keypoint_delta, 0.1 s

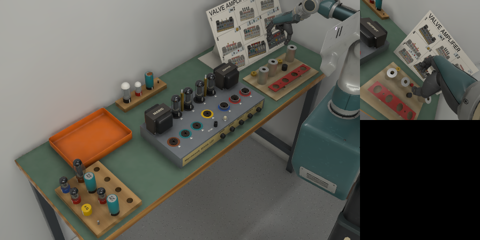R 401 984 1463, 0 100 0, -80 0 59, 52, tips 15 13 124, 23 80 125, 6 80 125, -10 40 66, -22 39 60. Base. Camera 1175, 0 70 71, 100 0 0

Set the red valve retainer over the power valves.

R531541484499500491501500507t500500500i500500500m500500500r500500500l500500500 B500500500
